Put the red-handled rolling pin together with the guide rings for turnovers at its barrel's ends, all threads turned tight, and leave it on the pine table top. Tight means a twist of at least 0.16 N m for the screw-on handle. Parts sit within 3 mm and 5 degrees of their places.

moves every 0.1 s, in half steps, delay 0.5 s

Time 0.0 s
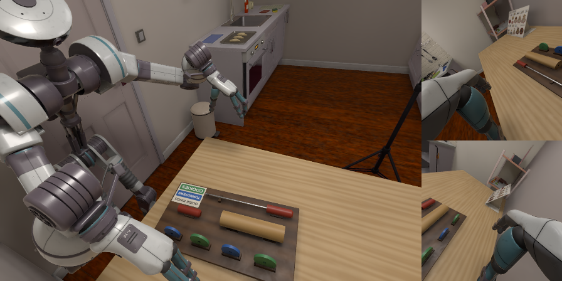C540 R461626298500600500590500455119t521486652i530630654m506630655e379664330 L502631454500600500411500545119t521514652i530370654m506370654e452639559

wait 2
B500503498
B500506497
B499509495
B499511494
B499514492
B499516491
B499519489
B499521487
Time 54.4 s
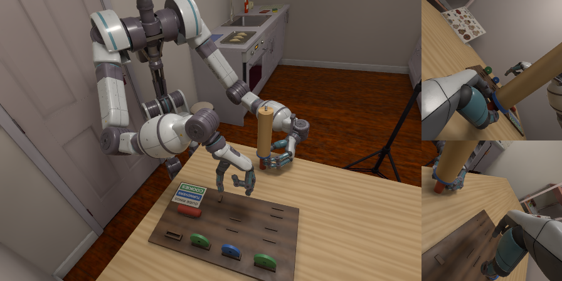C540 R503656365485595472598511484046t522512653i522604654m508554593e389638425 L541676425403511479479501598023t522463653i530420655m507420655e522665553

R492528459507508492500
R497514481
hold
hold
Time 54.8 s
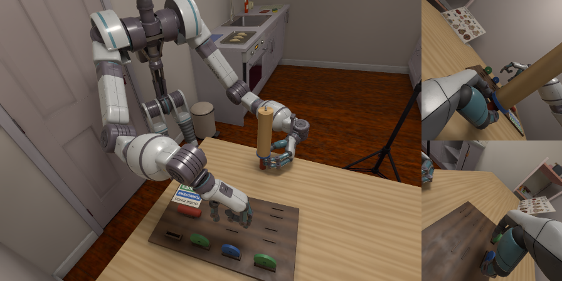C540 R498662341494600493596504472046t522512653i522604654m508554593e394632421 L541676425403511479479501598023t522463653i530420655m507420655e522665553

hold
R502508499
R502516499
R502528499 Lt504464486
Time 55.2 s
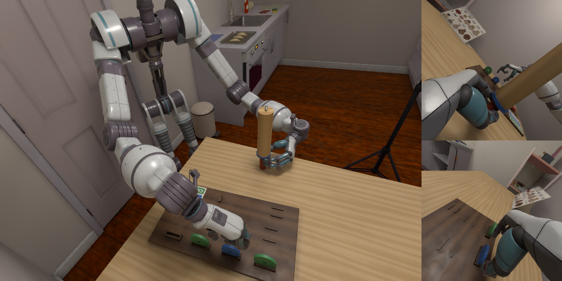C540 R496668331500600501594500466046t522512653i522604654m508554593e397628420 L541676425403511479479500598023t522463653i530420655m507420655e522665553

R502538499498498501500
R502542499
R502540499
R502532499
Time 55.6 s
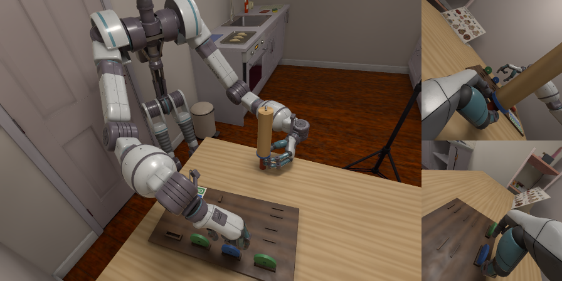C540 R496669331500600500594500466046t522512653i522604654m508554593e397629420 L541676425403511479479501598023t522463653i530420655m507420655e522665553

R500526500t500502500i500498500
R500516500t500506500i500494500
R500512500t500509500i500491500
Rt500511500i500490500
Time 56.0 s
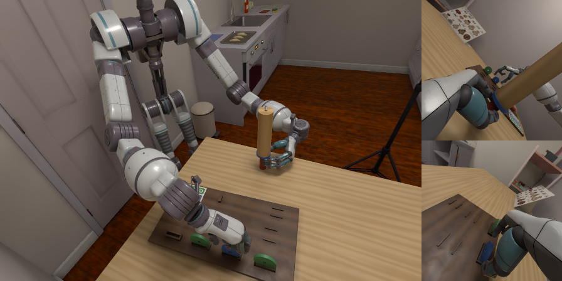C540 R496676331500600500594500467046t522512653i522604654m508554593e398630421 L541676425403511479479501598023t522463653i530420655m507420655e522665553

Rt500501500i500498500
Rt500503500i500496500m500500498
Rt501507499i501492499m500499496
hold
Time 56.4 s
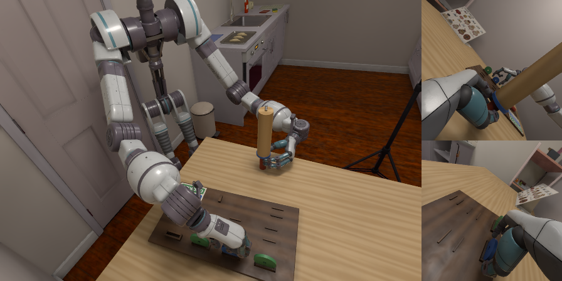C540 R497681331500600500594500467043t522514653i522601654m508554593e398631422 L541676425403511479479501598023t522463653i530420655m507420655e522665553

Rt500510499i501490499m500500496
Rm501500496
Rm501500496
Rm500500496
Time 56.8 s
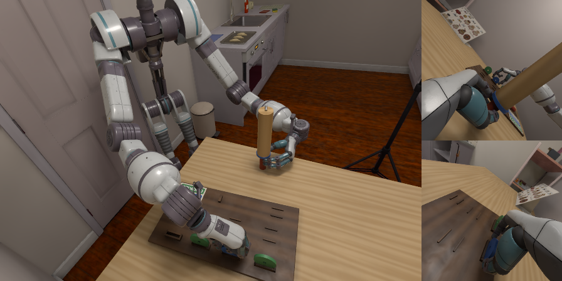C540 R497682331500600500594500467035t521519654i522596654m508554592e398632422 L541676425403511479479501598023t522463653i530420655m507420655e522665553

hold
Rm500500496
hold
hold
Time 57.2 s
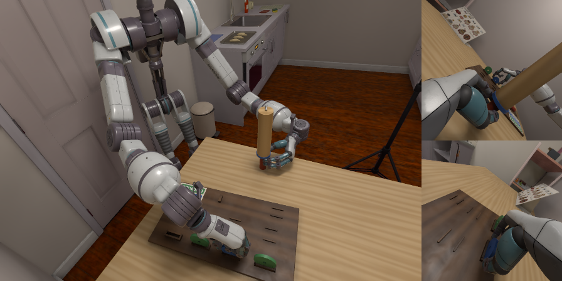C540 R497682331500600500594500467034t521520653i522595654m509554586e398632422 L541676425403511479479501598023t522463653i530420655m507420655e522665553

Rm500501498
R499502498
hold
hold
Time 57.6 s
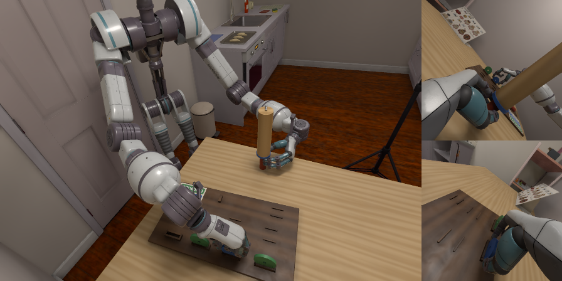C540 R497682331500600500594500467034t521520653i522595654m509554581e398632422 L541676425403511479479501598023t522463653i530420655m507420655e522665553

hold
R500498500
R500492500
R500476500
R500456500
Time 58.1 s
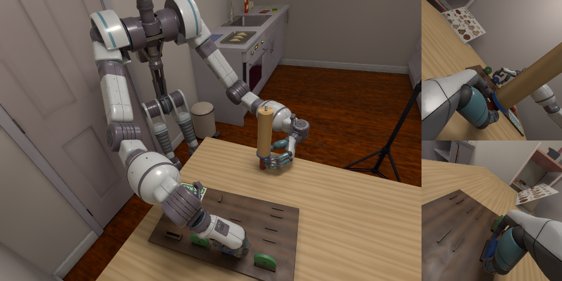C540 R497682331500600500594500467034t521520653i522595654m509555579e398632422 L541676425403511479479501598023t522463653i530420655m507420655e522665553

R505438509496498502500
R510432519491494505500
R518436538484490509500
R523440551479486511500
R526448561475482513500
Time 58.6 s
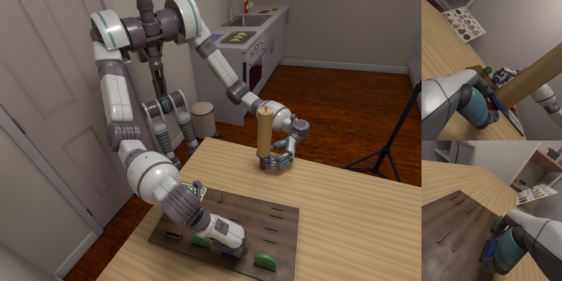C540 R496680331500600500594500467034t521520653i522595654m509555579e398631422 L541676425403511479479501598023t522463653i530420655m507420655e522665553

R530448563473482513500
R531452565470482512500
R529452566470482512500
R527454567470482512500
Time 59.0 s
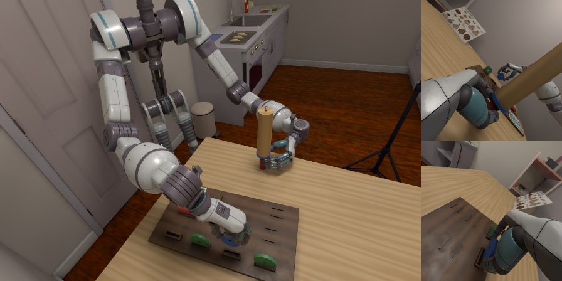C540 R498666335497600493595501470034t521520653i522595654m509555579e395631421 L541676425403511479479501598023t522463653i530420655m507420655e522665553

R527452567469482510500
R527454567470482507500
R528454564469484505500
R526454565469484505500
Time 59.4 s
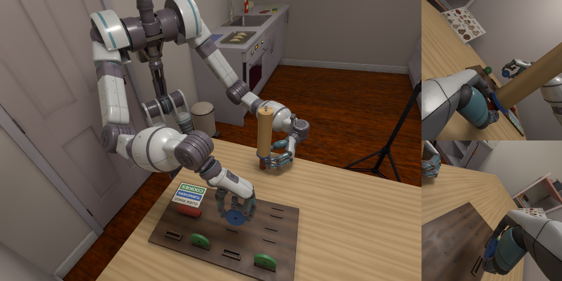C540 R504655347490595471598505482034t521520653i522595654m509555579e392634422 L541676425403511479479501598023t522463653i530420655m507420655e522665553

R526454565468484504500
R526454565467484502500
R526456565468484499500
R525454564467484497500
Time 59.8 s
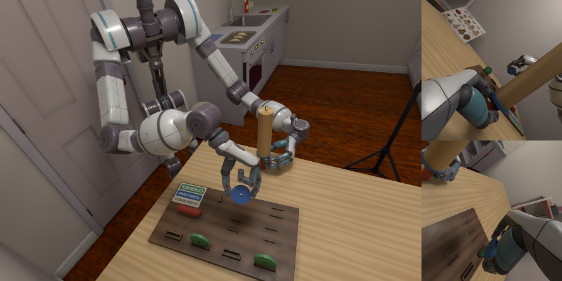C540 R509644361489585449599508493034t521520653i522595654m509555579e391635422 L541676425403511479479501598023t522463653i530420655m507420655e522665553

R525456564467484497500
R525456564466484496500
R525456564467484493500
R523456563467484490500
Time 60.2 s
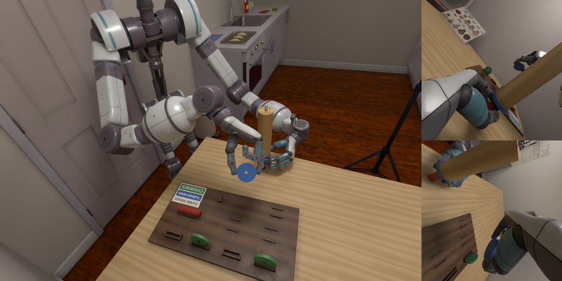C540 R515634374495570429599510503034t521520653i522595654m509555579e390635423 L541676425403511479479501598023t522463653i530420655m507420655e522665553

R523456560467484490500
R524456562468484488500
R524456562467486486500
R524464562469486485500
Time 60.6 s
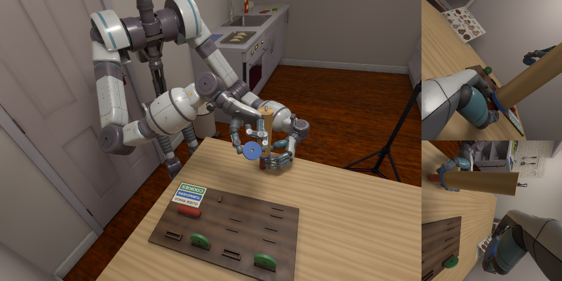C540 R520623387505551414599510512034t521520653i522595654m509555579e390636423 L541676425403511479479501598023t522463653i530420655m507420655e522665553

R527472563474486485500e505516513
R528486564479490486500e512520518
R527496563483492489500
R525506555
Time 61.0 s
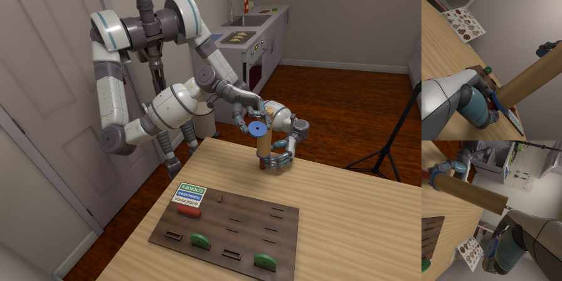C540 R526612399519528406598506521034t521520653i522595654m509555579e390638425 L541676425403511479479501598023t522463653i530420655m507420655e522665553

R520510541496498497500
R514510526
R508508514
R505506509
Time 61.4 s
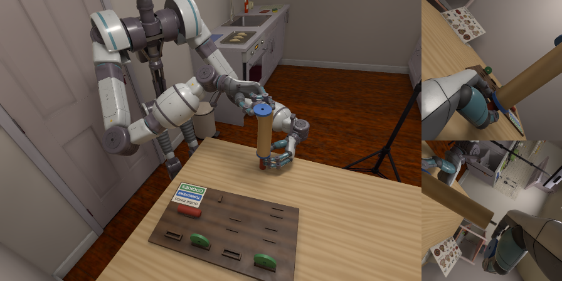C540 R532605413529508405596500529034t521520653i522595654m509555579e391641428 L541676425403511479479501598023t522463653i530420655m507420655e522665553

R504506507
R504506507
R503504505
hold
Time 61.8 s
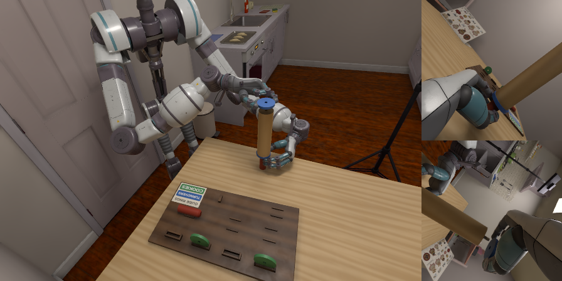C540 R536606422531502405595499531034t521520653i522595654m509555579e396645432 L541676425403511479479501598023t522463653i530420655m507420655e522665553

hold
R500502500
hold
hold
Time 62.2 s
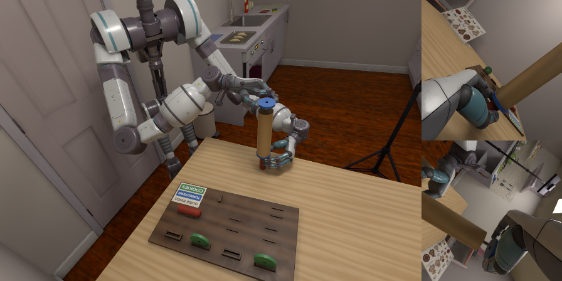C540 R537607424531502405595499531034t521520653i522595654m509555579e397646434 L541676425403511479479501598023t522463653i530420655m507420655e522665553

hold
R499502503498500501500
R501502506
R501502506
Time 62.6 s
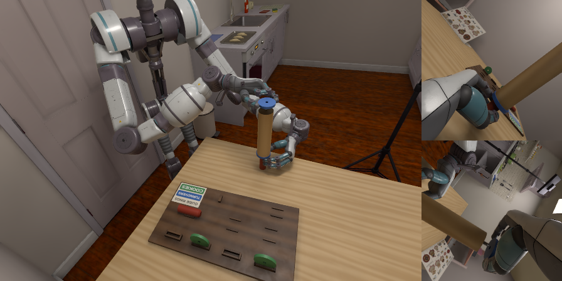C540 R537607425531502405595499531034t521520653i522595654m509555579e397647434 L541676425403511479479501598023t522463653i530420655m507420655e522665553

R500502504499500498500
hold
hold
Lt505465486
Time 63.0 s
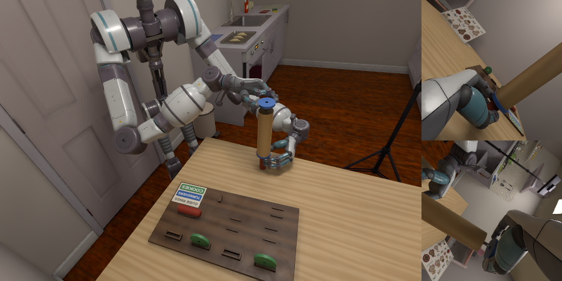C540 R537608425531502405595499531034t521520653i522595654m509555579e397647434 L541676425403511479479501598023t522463653i530420655m507420655e522665553

hold
hold
R502504499
R502508499
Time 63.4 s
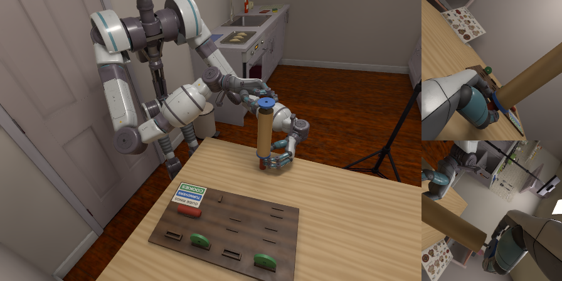C540 R537608426531501405595499531034t521520653i522595654m509555579e397648435 L541676425403511479479501598023t522463653i530420655m507420655e522665553

R503512501
R501512502
R500510500
hold
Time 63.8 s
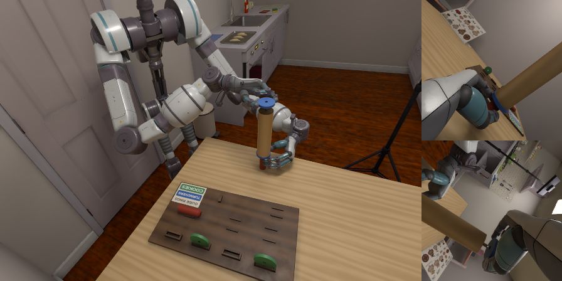C540 R537608426531501405595499531034t521520653i522595654m509555579e397647435 L541676425403511479479501598024t523464653i530420655m507420655e522665553

hold
hold
hold
R503502501500500504500
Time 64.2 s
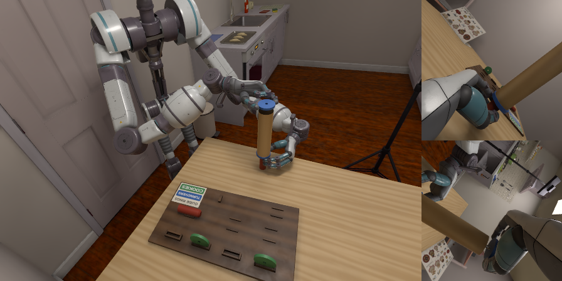C540 R537610426531501405595499531034t521520653i522595654m509555579e396648435 L541676425403511479479501598024t523464653i530420655m507420655e522665553

R504506500499500510500
R504508500497500515500
R504510500498500517500
R504512500
R502514499
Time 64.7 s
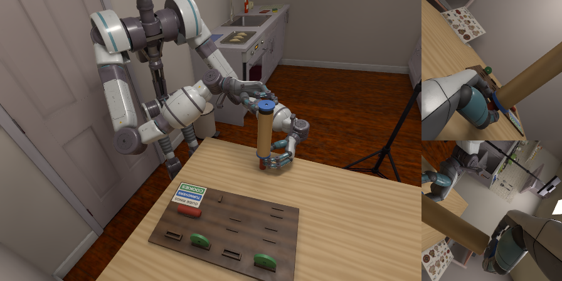C540 R537610426531501405595499531034t521520653i522595654m509555579e396649436 L541676425403511479479501598024t523464653i530420655m507420655e522665553

R499514498503500494500
R496508497504500486500t502510499m500501499
R495506498504500486500
R495502498503500489500t501507499i501493499
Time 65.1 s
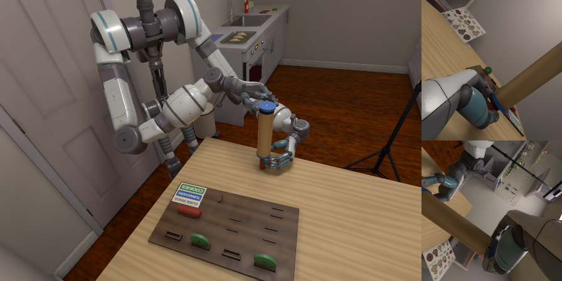C540 R538612426531502405595508531034t521520653i522595654m509555579e398646433 L541676425403511479479501598024t523464653i530420655m507420655e522665553

Rt499502500i500498500m500500501
Rt499500500i500501500m500499501
Rt499500500
Rt500499500i500501500
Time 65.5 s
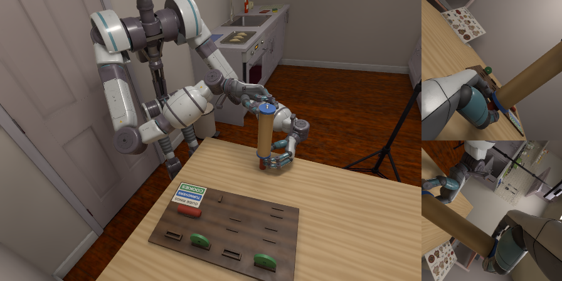C540 R538614426531503405595505531035t521520653i521595654m509555579e396648435 L541676425403511479479501598024t523464653i530420655m507420655e522665553

hold
Rt500497500i500503500
Rt500493500i500507500m500499504
Rt500492500i500508500m500500507
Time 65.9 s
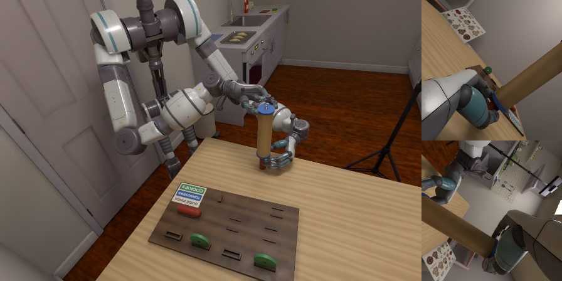C540 R537614426531503405595500531036t522519654i521596654m509555579e395650437 L541676425403511479479501598024t523464653i530420655m507420655e522665553

Rt500495500i500505500m500499509
Rm500500508
Rm500500506
hold
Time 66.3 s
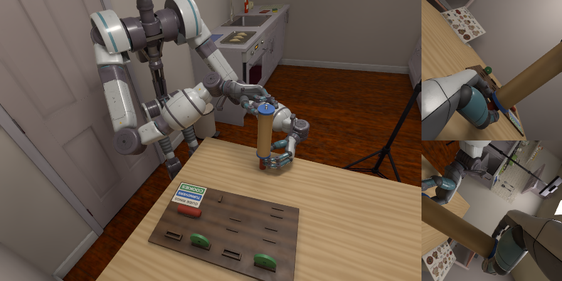C540 R537615426531503405595500531040t521517654i521599654m509555579e395650437 L541676425403511479479501598024t523464653i530420655m507420655e522665553

hold
R501500502e500496496
R498498508m500500501
R492494523
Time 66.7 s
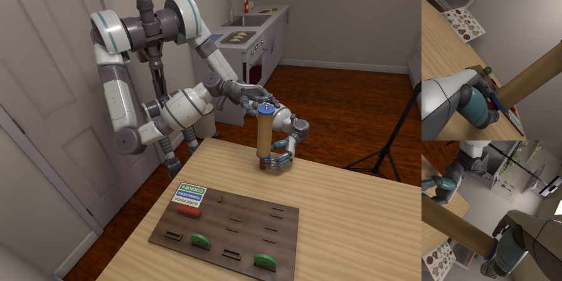C540 R537615426531503405595500531048t521510654i521605654m509554590e395650437 L541676425403511479479501598024t523464653i530420655m507420655e522665553

R488490541
R484486554
R483484557
R485488547
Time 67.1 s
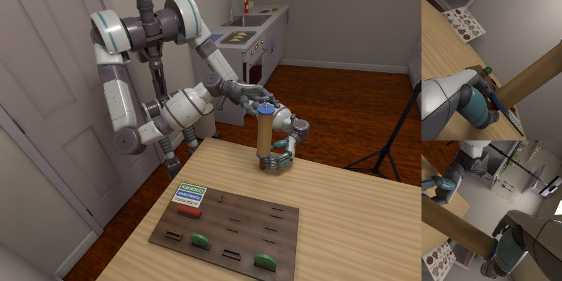C540 R537614426531503405595500531049t521510654i521605654m509554592e395650436 L541676425403511479479501598024t523464653i530420655m507420655e522665553

R490492533
R495498516
hold
hold
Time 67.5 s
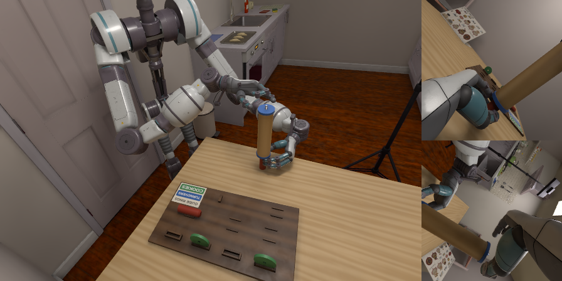C540 R534612435532503405595500532049t521510654i521605654m509554593e396651438 L541676425403511479479501598024t523464653i530420655m507420655e522665553

hold
hold
hold
R502498499
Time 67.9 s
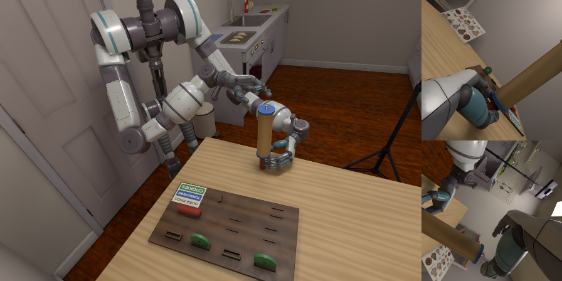C540 R532611441531503405595500531049t521510654i521605654m509554593e398653441 L541676425403511479479501598023t523464653i530420655m507420655e522665553

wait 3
Rt500499500i501502501m500500501
Rt500494500i503508501m499502513
Rt500486501i506516501m498512538
Rt500480499i508515500m499547555
Rt500483497i508512498m501571543
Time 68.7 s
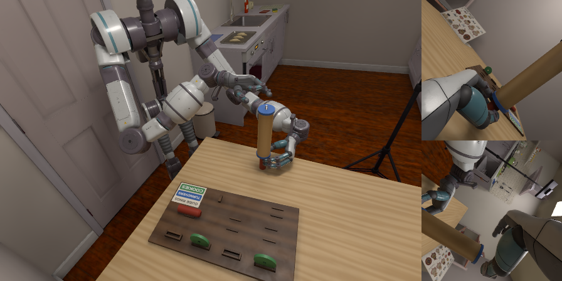C540 R532610441531503405595500531049t521510654i521605654m509554593e398653441 L541676425403511479479501598023t523464653i530420655m507420655e522665553

Ri506508498m502551521
Rt500496499m502528502
Rm501512499
hold
hold
